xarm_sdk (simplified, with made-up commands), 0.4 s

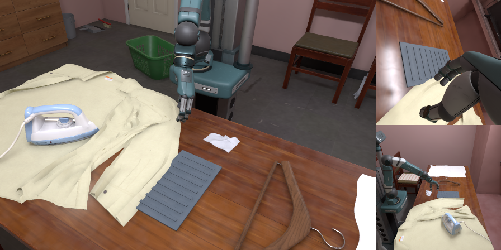R 470 173 139, 8 -19 -98, 79 62 -5, 56, tips 15 11 125, 21 82 125, 4 82 125. Camera 1136 580 662, -70 -40 -59, -51 86 3
arm.set_servo_cartesian([470.0, 173.1, 139.1, -176.9, 11.3, 128.7])
arm.set_gripper_position(495)
arm.move_thumb(15.0, 11.4, 124.5)
arm.move_index(21.2, 82.4, 125.2)
arm.move_middle(3.8, 82.3, 125.4)

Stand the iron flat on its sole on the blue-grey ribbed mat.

arm.set_servo_cartesian([519.1, 83.1, 160.3, -174.0, 17.6, 127.2])
arm.set_gripper_position(497)
arm.move_thumb(15.2, 11.1, 124.5)
arm.move_index(21.1, 82.6, 126.0)
arm.move_middle(3.9, 82.5, 125.5)
